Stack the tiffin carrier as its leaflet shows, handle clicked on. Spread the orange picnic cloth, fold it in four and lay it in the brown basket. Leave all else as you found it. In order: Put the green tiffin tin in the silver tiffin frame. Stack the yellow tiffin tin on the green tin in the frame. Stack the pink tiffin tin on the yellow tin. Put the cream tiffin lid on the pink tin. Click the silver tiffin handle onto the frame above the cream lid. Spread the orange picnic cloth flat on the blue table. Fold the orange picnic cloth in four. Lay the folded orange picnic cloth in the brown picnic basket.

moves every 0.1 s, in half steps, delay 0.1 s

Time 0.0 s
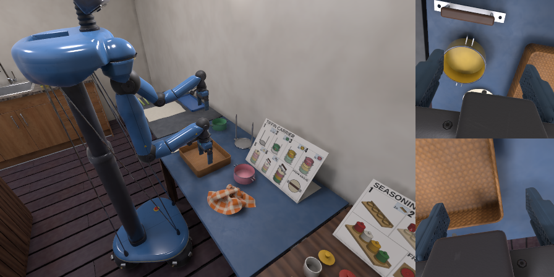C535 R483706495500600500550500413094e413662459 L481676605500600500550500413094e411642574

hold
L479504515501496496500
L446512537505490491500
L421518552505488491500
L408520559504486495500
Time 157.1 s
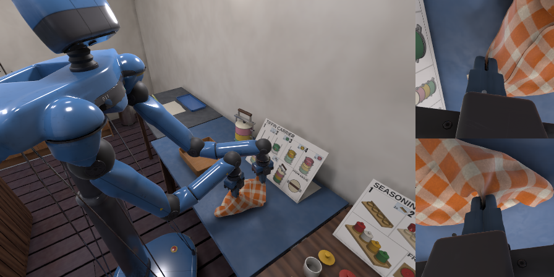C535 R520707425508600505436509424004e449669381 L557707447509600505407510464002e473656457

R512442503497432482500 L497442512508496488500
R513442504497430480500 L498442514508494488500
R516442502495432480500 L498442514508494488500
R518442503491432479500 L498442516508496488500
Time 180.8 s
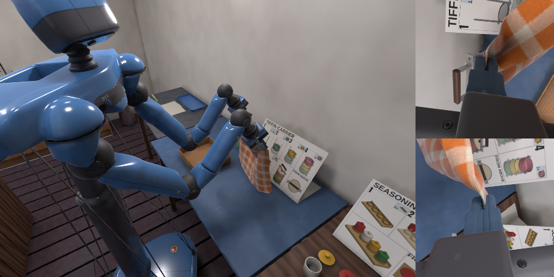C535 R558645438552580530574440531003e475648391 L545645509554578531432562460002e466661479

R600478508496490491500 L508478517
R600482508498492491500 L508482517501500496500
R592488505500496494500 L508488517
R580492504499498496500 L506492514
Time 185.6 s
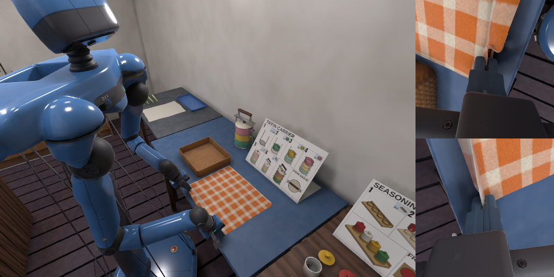C535 R500731388537591522578458546003e401677356 L458730460537590521422543454002e378663501

R500498500499502502500 L496502501499500502500
R496498499496502507500 L489502495495500511500
R493498496492500512500 L480502490490500520500
R491498495489500516500 L473502486487500525500
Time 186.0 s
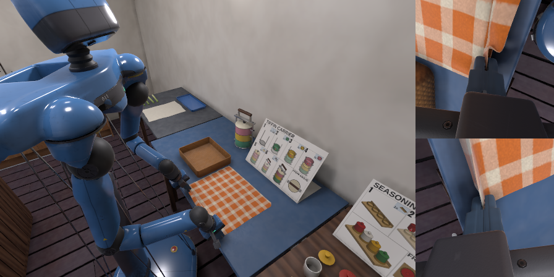C535 R499731388535592520579460546003e401677356 L457730459534592519420539454002e377663499

R489498495489500518500 L469502483484500529500
R491498495491500516500 L475502487487500525500
R493498496492500512500 L482500491491500518500
L489500495
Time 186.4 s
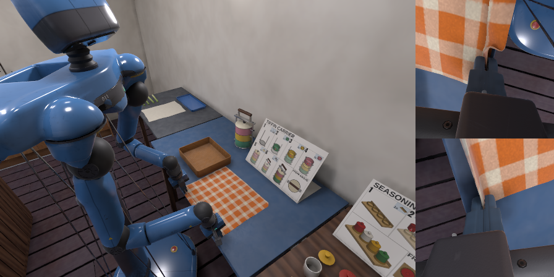C535 R497730386522596514583474549003e407677357 L451731456515599508415517451002e374665491

L496500499
hold
hold
hold
R500500500500500500523 L500500500499500502524
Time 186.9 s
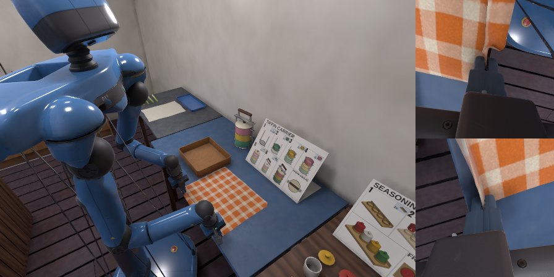C535 R496730386521597512584476549003e407677357 L450731455512599507414514450002e374665491

hold
hold
hold
hold
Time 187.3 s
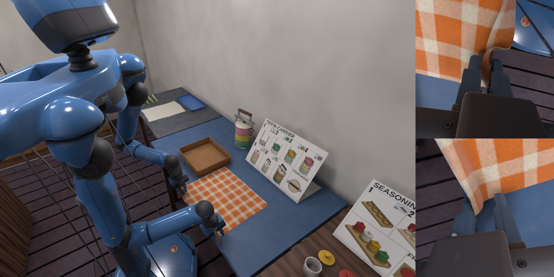C535 R496730386521597512584476549026e407677357 L450731455512599507414514450026e374665490

hold
R495488496 L495486496
R484466491 L484466491
R484448491 L484448491
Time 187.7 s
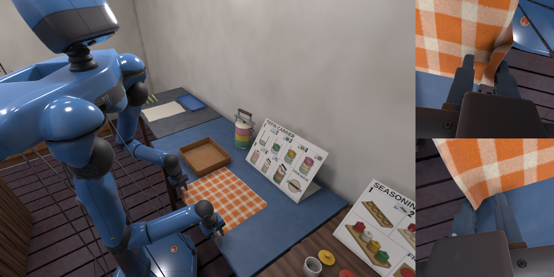C535 R495727385521597512584476549026e406677356 L449727454512599507414514450026e374664493

R493436496 L492436498
R511442505499500504500 L509442511
R535462514496500507500 L532462528499498504500
R556478522493498509500 L551478541496498505500
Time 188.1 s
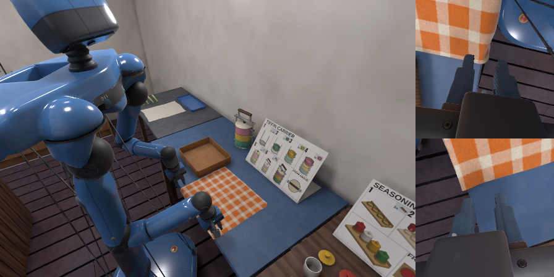C535 R496716386520597512584477549026e408678357 L449716456512599507414513450026e373664492

R570488530493498510500 L562488551496498505500
R577492535492498512500 L567492558496498505500
R585492539492498514500 L571492566496498505500
R588490542492498514500 L575490571498498506500
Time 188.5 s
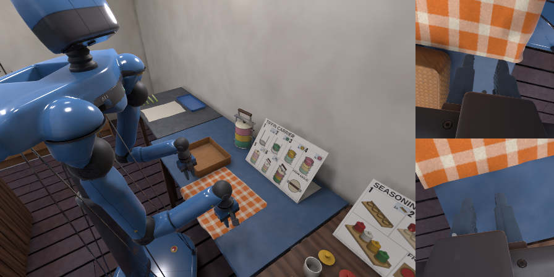C535 R512713392511599507585487551026e429677363 L463713467507600503415508449026e379670470

R581490538492498512500 L571492566498498506500
R568490530493498509500 L559494554496498505500
R550492522496498507500 L543494539499498504500
R533494516496500505500 L530494527499498502500
